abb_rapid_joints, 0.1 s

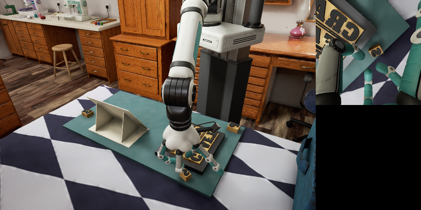R joints -43 71 55 3 58 31, 547 477 65, -9 -2 -100, 98 19 -9, 32, tips 0 -24 133, 111 -36 130, 14 19 133, -14 20 133, -112 -37 130. Torso joints 741. Base. Camera 847 866 567, -42 -74 -52, -86 51 -4
MoveAbsJ [-43.3,71.4,54.6,3.3,58.1,30.7], vmax, fine, tool0;
g_MoveTo 32.3;
Set_thumb [0.0,-24.0,132.7];
Set_index [111.4,-36.2,130.0];
Set_middle [14.0,19.4,132.7];
Set_ring [-14.4,19.8,132.8];
Set_little [-112.3,-36.6,129.6];
Set_torso [741.4];
Set_base [0.0,0.0,0.0];

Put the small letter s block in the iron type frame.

MoveAbsJ [-44.0,75.3,47.4,3.4,61.3,34.0], vmax, fine, tool0;
g_MoveTo 32.5;
Set_thumb [0.0,-24.1,132.7];
Set_index [111.7,-36.7,130.0];
Set_middle [13.7,18.7,132.7];
Set_ring [-14.6,19.8,132.8];
Set_little [-112.9,-36.4,128.9];
